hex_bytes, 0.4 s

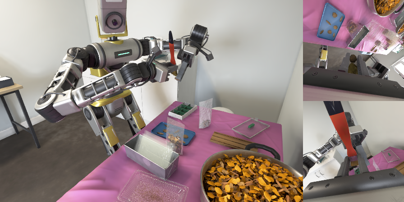R 76 174 697, 71 7 70, 67 26 -70, 25. L 110 224 706, -43 79 -43, -16 -53 -83, 23. Base. Camera 520, -1 42 91, 100 4 0

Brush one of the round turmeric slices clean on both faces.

76C8427B9800800800DCC800800800800800800CE4800800800
